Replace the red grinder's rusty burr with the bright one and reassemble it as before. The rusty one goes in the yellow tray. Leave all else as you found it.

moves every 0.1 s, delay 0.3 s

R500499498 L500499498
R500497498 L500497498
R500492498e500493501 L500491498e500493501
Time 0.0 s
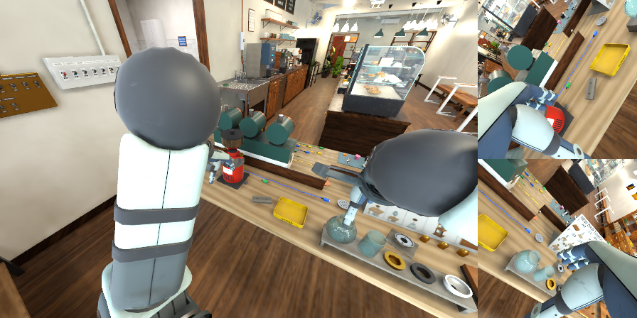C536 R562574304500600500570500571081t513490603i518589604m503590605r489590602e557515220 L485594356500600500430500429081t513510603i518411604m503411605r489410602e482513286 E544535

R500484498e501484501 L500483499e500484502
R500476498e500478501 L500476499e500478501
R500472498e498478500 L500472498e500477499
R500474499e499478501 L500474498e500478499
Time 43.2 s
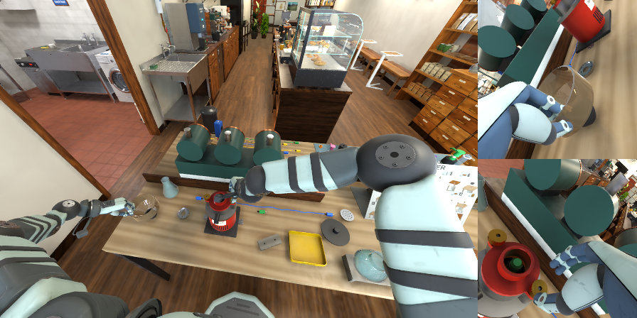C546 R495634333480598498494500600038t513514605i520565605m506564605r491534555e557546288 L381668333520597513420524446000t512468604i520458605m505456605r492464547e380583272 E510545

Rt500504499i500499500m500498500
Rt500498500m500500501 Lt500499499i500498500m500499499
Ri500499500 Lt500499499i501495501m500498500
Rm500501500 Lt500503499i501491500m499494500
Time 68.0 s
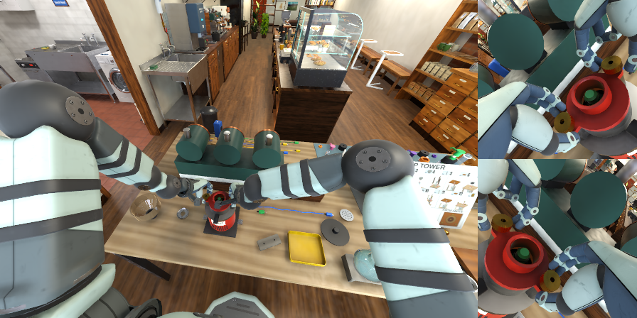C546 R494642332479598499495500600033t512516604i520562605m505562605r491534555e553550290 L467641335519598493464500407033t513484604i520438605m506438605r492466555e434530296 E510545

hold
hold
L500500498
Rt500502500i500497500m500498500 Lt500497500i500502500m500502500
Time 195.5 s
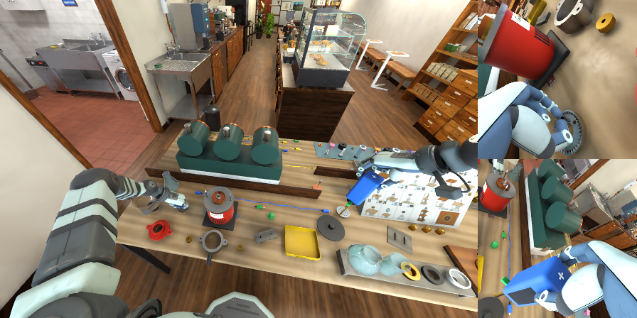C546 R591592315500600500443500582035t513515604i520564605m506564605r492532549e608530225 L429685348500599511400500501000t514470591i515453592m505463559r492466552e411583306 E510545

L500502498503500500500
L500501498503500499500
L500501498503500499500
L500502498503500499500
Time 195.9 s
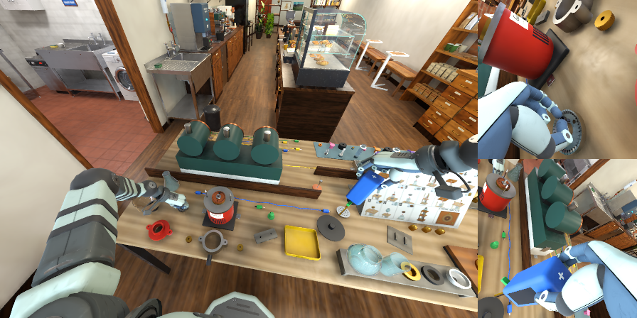C546 R591592315500600500443500583035t513515604i520564605m506564605r492532549e608530225 L429686348500599513400500501000t514470591i515453592m505463559r492466552e411583306 E510545

L500502498503500500500
hold
hold
hold
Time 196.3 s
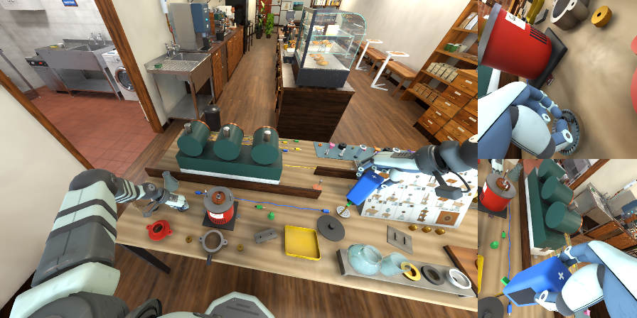C546 R591592315500600500443500582035t513516604i520564605m506564605r492532549e608530225 L429687347501598517400501501000t514470591i515453592m505463559r492466552e410583305 E510545

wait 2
L499500499
L499501499
hold
L500501499
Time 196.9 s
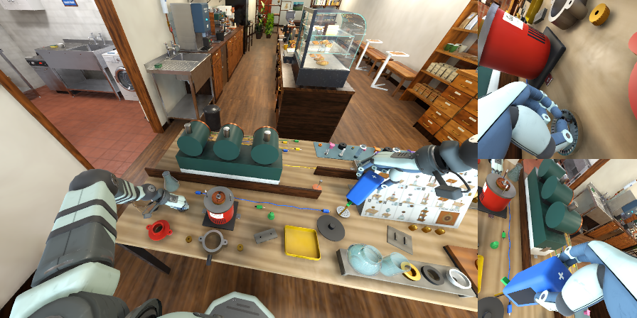C546 R591592315500600500443500582035t513516604i520564605m506564605r492532549e608530225 L429687347501598519400500501000t514470591i515453592m505463559r492466552e410583305 E510545

hold
L500502499
L500502499
L500503498
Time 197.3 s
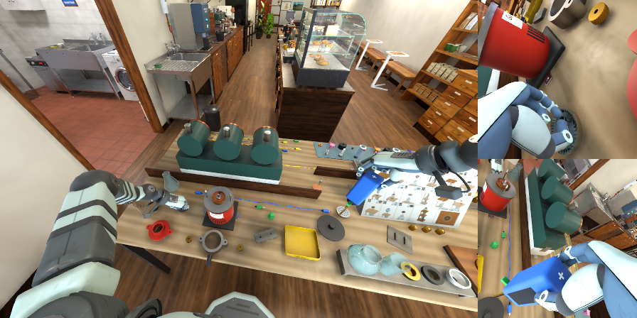C546 R591592315500600501443500582035t513516604i520564605m506564605r492532549e608530226 L429687348501598519400501501000t514470590i515453591m505463559r492466552e410584305 E510545

hold
hold
hold
Lt501497500
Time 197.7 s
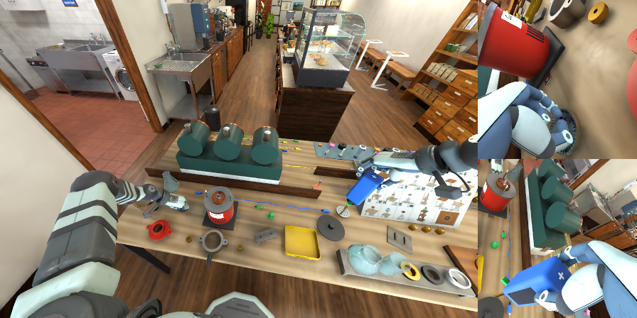C546 R591592315500600501443500582035t513516604i520564605m506564605r492532549e608530226 L429688348501598519400501501000t514470590i516453591m505463559r492466552e410585306 E510545

hold
hold
L500499499
L500496499
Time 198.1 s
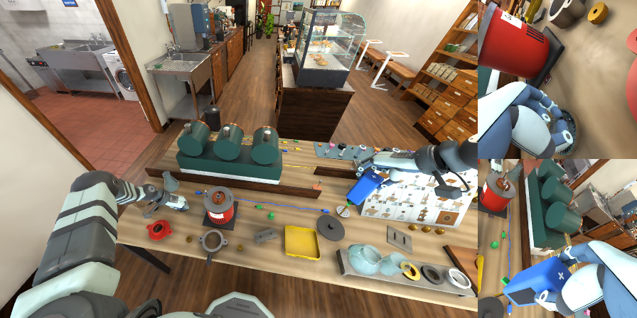C546 R591592315500600501443500583035t513516604i520564605m506564605r492532549e608530226 L429688348501598519400501501000t514470590i516453591m505463559r492466552e410585306 E510545

L500494500
L500492499
hold
hold
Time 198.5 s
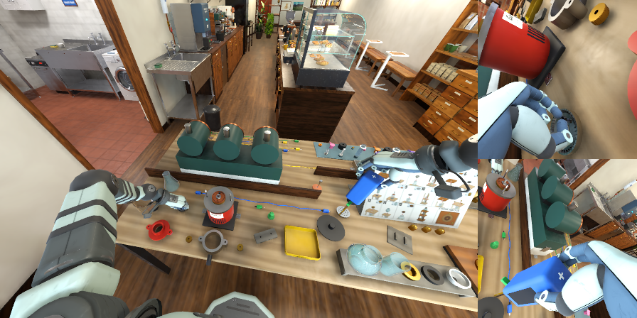C546 R591592315500600500443500583035t513516604i520564605m506564605r492532549e608530226 L429687348501598519400501501000t514470591i515453591m505463559r492466552e410584305 E510545

hold
hold
hold
L500500499501500500500
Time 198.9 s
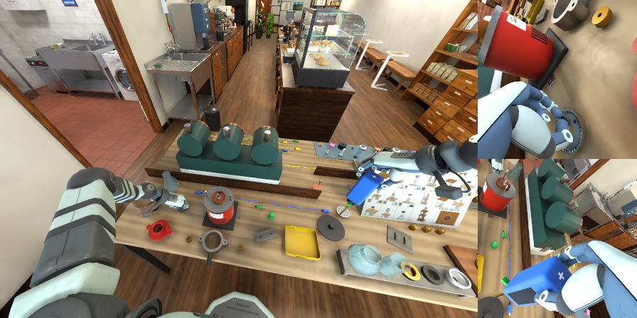C546 R591592315500600501443500582035t513515604i520564605m506564605r492532549e608530226 L429685348501598519400500501000t514470591i515453591m505463559r492466552e410582306 E510545

L500501498502500500500
L500501498502500500500
L500502498503500500500
hold
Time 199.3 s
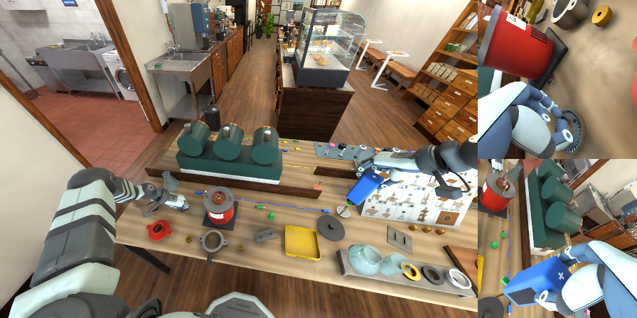C546 R591592315500600500443500583035t513515604i520564605m506564605r492532549e608530225 L429686348501598520400500501000t514470591i515453591m505463559r492466552e410582305 E510545

L500502498502500500500e497502498
hold
hold
hold
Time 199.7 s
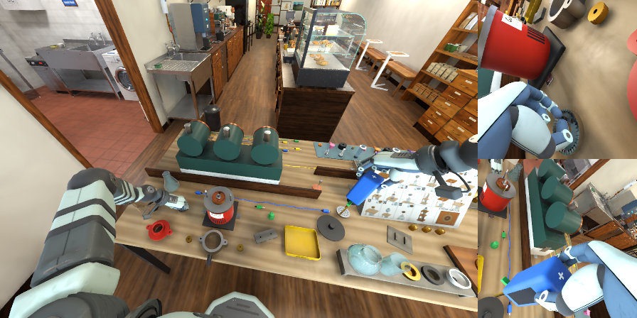C546 R591592315500600500443500582035t513516604i520564605m506564605r492532549e608530225 L429687347501597522400500501000t514470591i515453591m505463559r492466552e410582305 E510545

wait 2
L499499499
L499500499
L499501499
hold
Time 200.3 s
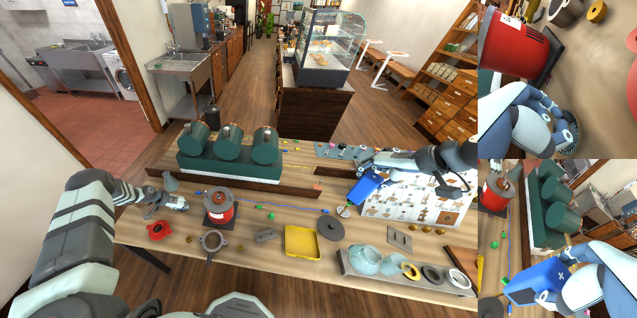C546 R591592315500600500443500582035t513516604i520564605m506564605r492532549e608530225 L429687347501597523400500501000t514470591i515453591m505463559r492466552e409582305 E510545

L500501499
hold
L500502499
L500502499
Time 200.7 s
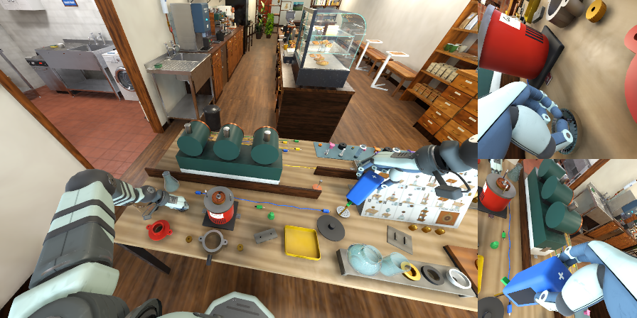C546 R591592315500600500443500582035t513516604i520564605m506564605r492532549e608530226 L429687348501597523400500501000t514470591i516453591m505463559r492466552e409583305 E510545

hold
hold
hold
hold
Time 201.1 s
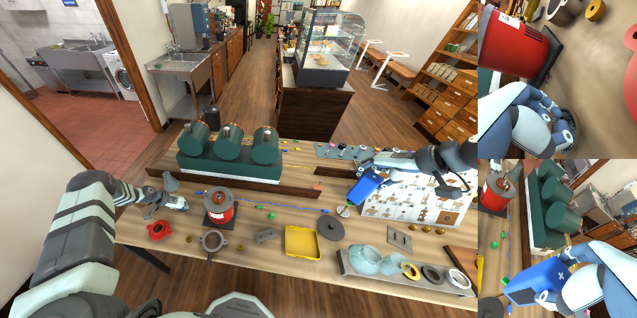C546 R591592315500600501443500582035t513515604i520564605m506564605r492532549e608530226 L429688348501597523400500501000t514470591i516453591m505463559r492466552e409583305 E510545

hold
L500498499
L500495499
L500493499
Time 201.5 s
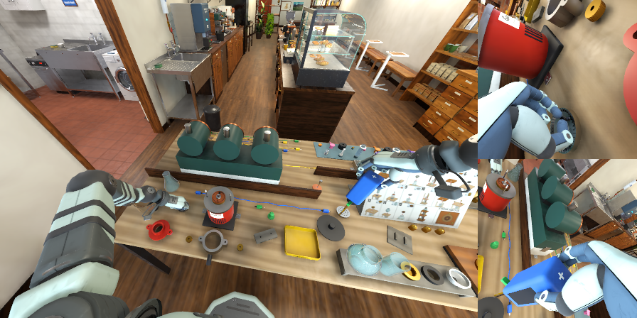C546 R591592315500600501443500583035t513516604i520564605m506564605r492532549e608530226 L429688348501597523400500501000t514470591i516454591m505464558r492466552e409583305 E510545

L500492498
L500494498
L500497499
hold
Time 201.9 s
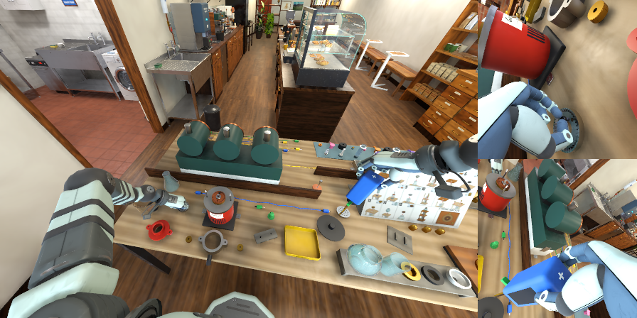C546 R591592315500600500443500582035t513516604i520564605m506564605r492532549e608530225 L429686347501597523400500501000t514470591i516453591m505464558r492466552e409582305 E510545

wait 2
L500500499501500500500
L500500498502500500500
L500500498503500500500
L500500499504500500500
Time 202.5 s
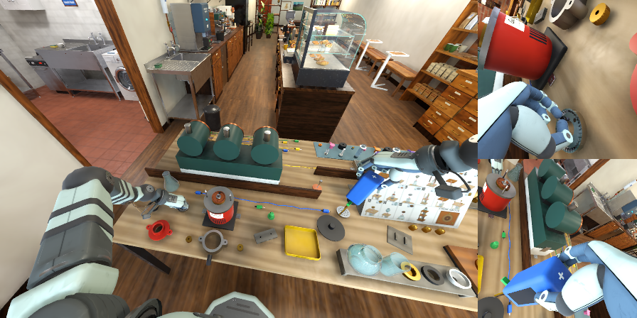C546 R591592315500600500443500582035t513515604i520564605m506564605r492532549e608530225 L429685348501597523400500501000t514470591i516453591m505464558r492466552e409581305 E510545

L500501499504500500500
L499501498503500500500
L499501498503500500500
L500501499503500500500
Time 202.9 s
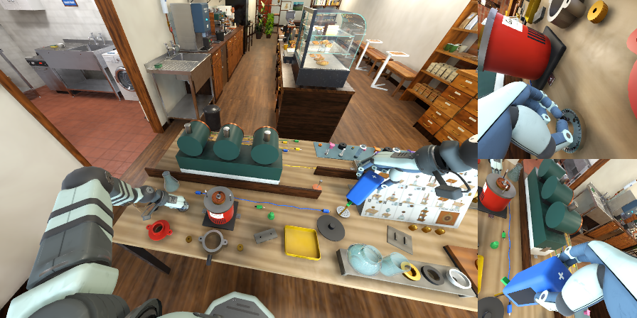C546 R591592315500600500443500582035t513516604i520564605m506564605r492532549e608530225 L429685348501596527400500501000t514470591i516453591m505464558r492466552e409580305 E510545

L501501499503500500500t501497498i500501500
L500501499503500500500
L500501498504500500500
L500500498504500500500
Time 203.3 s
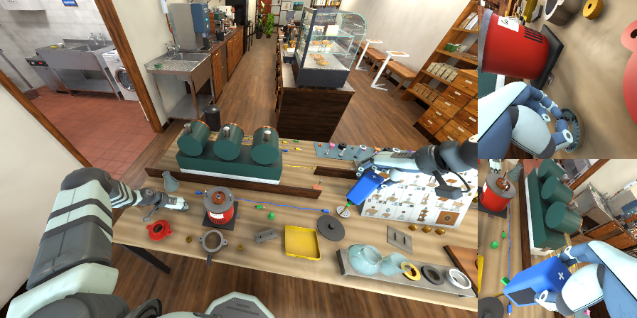C546 R591592315500600500443500582035t513515604i520564605m506564605r492532549e608530225 L429686348501595531400500501000t514470591i516453591m505464558r492466552e408581304 E510545

L500500499503500500500
L500501499503500500500
L500501499503500500500
L500501498503500500500
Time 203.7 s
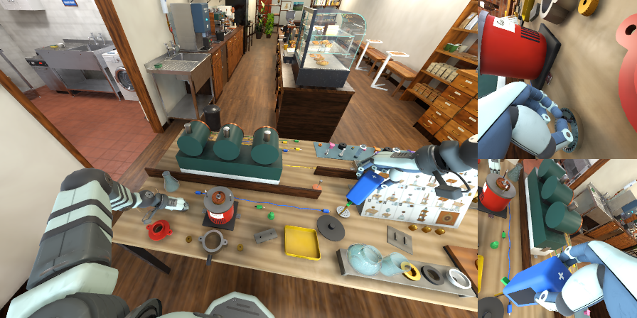C546 R591592315500600500443500582035t513516604i520564605m506564605r492532549e608530225 L429687347500593536400500501000t515469590i515453592m505464558r492466552e408581304 E510545

hold
hold
hold
hold
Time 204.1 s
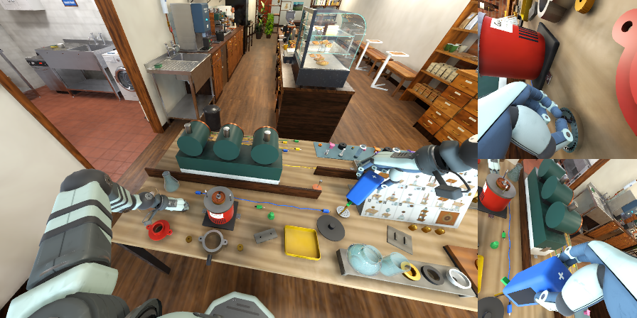C546 R591592315500600501443500582035t513515604i520564605m506564605r492532549e608530226 L429687348501592540400500501000t515469590i515452592m505464558r492466552e408582304 E510545

hold
L499501500
L499502500
Lt500499500i500503498
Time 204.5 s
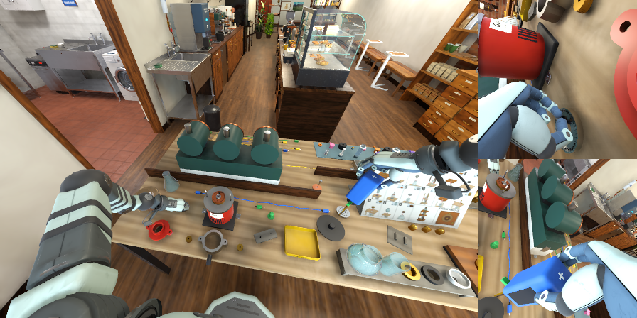C546 R591592315500600501443500583035t513515604i520564605m506564605r492532549e608530226 L429687348500592540400500501000t515469590i515452592m505464558r492466552e408582304 E510545

L499501499
L499501500
L500502500
L500502499
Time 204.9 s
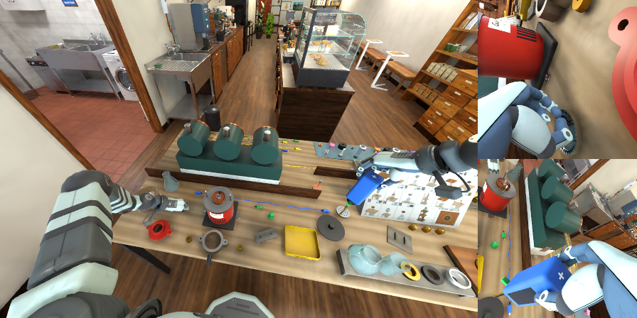C546 R591592315500600500443500582035t513516604i520564605m506564605r492532549e608530226 L429688348500592540400500501000t515468589i515452592m505464558r492466552e408583304 E510545

L500502499
hold
hold
hold
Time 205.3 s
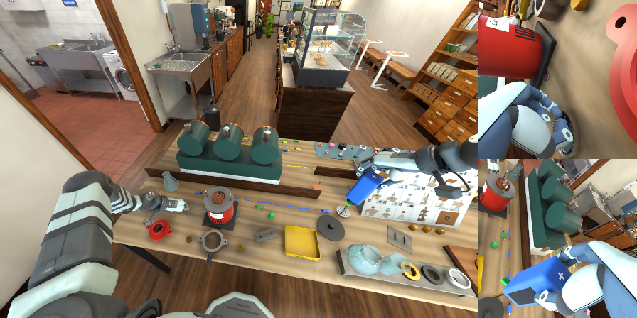C546 R591592315500600501443500582035t513515604i520564605m506564605r492532549e608530226 L429688348500592540400500501000t515469590i515453592m505464558r492466552e408583304 E510545

hold
hold
hold
hold
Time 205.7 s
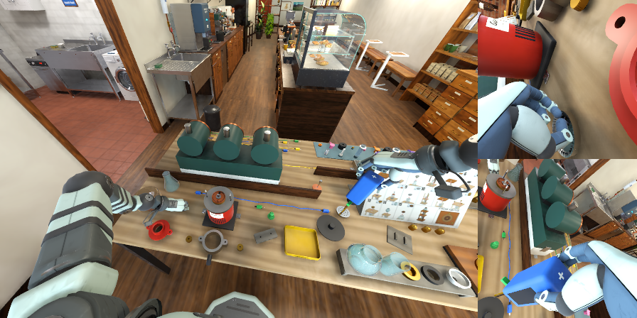C546 R591592315500600501443500582035t513515604i520564605m506564605r492532549e608530226 L429688348500592540400500501000t515469589i515452592m505464558r492466552e408584304 E510545

hold
hold
hold
L499498499
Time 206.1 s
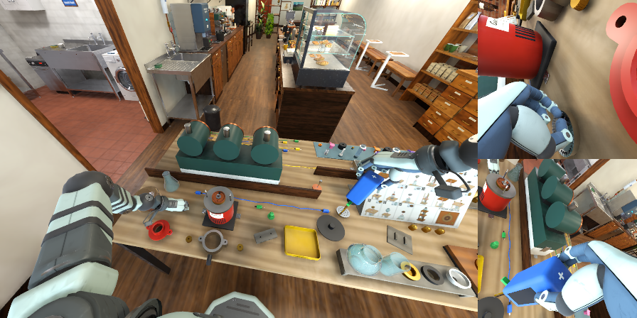C546 R591592315500600500443500583035t513515604i520564605m506564605r492532549e608530226 L429688348500592540400500501000t514469589i515452592m505464558r492466552e408584304 E510545

L499495499
L500492499
L500492499
L500494498
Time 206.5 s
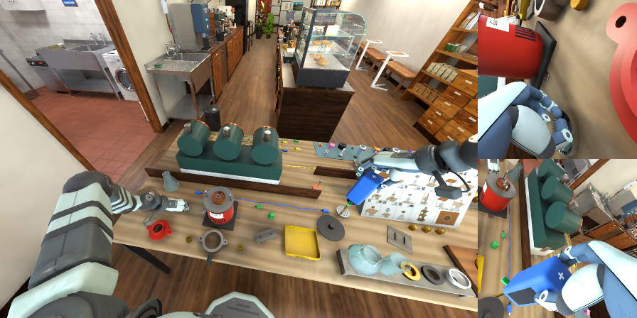C546 R591592315500600500443500582035t513516604i520564605m506564605r492532549e608530226 L429688348500592540400500501000t514469590i515453592m505464558r492466552e408583304 E510545

hold
L500499499
hold
hold
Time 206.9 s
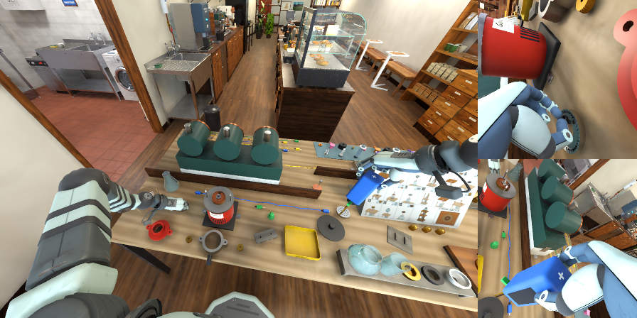C546 R591592315500600500443500582035t513515604i520564605m506564605r492532549e608530225 L429686348500592540400500501000t515469590i515453591m505464558r492466552e408581304 E510545

hold
L500499499500499499500
L500499499499497499500
L499499499497493498500
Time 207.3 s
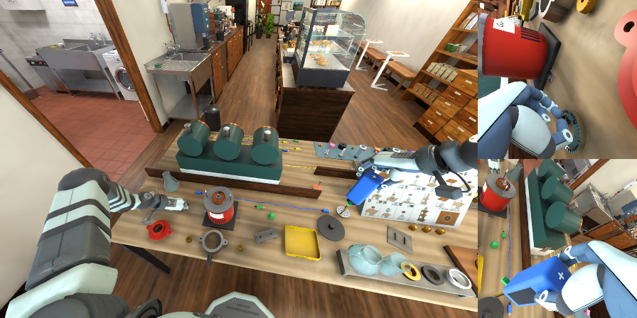C546 R591592315500600500443500582035t513516604i520564605m506564605r492532549e608530225 L429686348500592540400500501000t515469590i515453591m505464558r492466552e408581304 E510545

L499499500496490496500
L499499500496487495500
L499499499496486495500
L499499500495485494500
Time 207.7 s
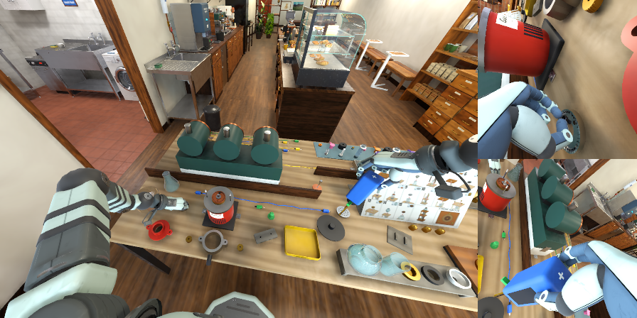C546 R591592315500600500443500582035t513515604i520564605m506564605r492532549e608530225 L429686348500593537400502494000t515469590i515453591m505464558r492466552e407581304 E510545

L499499500495485494500
L499499500495485494500
L500499500495485494500
L499499500495485494500
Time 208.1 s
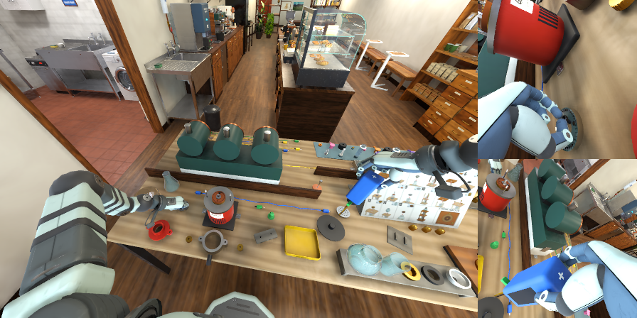C546 R591592315500600500443500582035t513515604i520564605m506564605r492532549e608530226 L428686348501595531404509473000t515469590i515453591m505464558r492466552e404581302 E510545

L499499499495485495500
L498499500495485495500
L499499500495486494500
L499499499494485494500
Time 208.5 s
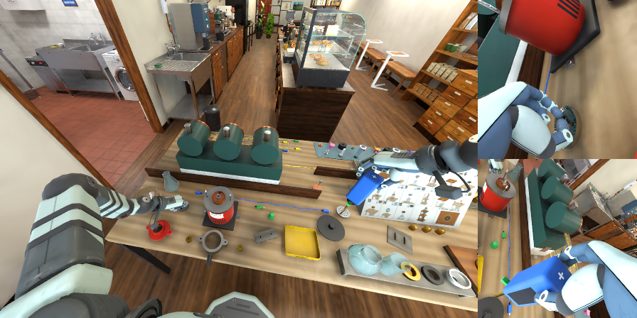C546 R591592315500600500443500582035t513515604i520564605m506564605r492532549e608530226 L428686348503597524413514453000t515469590i515453591m505464558r492466552e402581300 E510545

L498500499494485494500
L499499500495485494500e494502495
L499500500495485495500
L499499500495485495500
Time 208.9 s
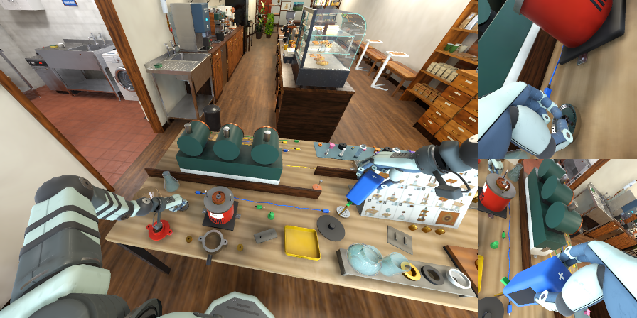C546 R591592315500600500443500582035t513516604i520564605m506564605r492532549e608530226 L428686348506598516427516434000t515469590i515453591m505464558r492466552e400581298 E510545

L499499500495485494500
L499499499495485494500
L498499499495486495500
L498499500495487495500
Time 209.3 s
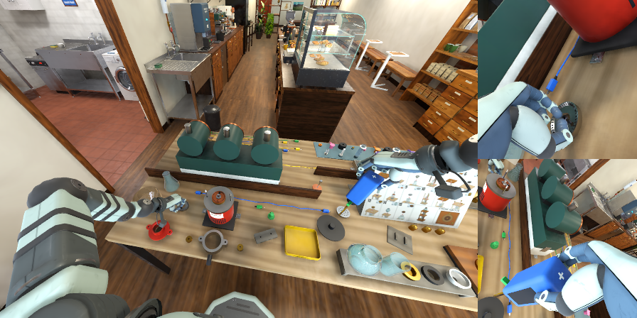C546 R591592315500600500443500582035t513516604i520564605m506564605r492532549e608530226 L428686349511599511444515419000t515469590i515453591m505464558r492466552e398581297 E510545

L499499500496488496500
L499499499497491497500
L499499499499495498500
hold
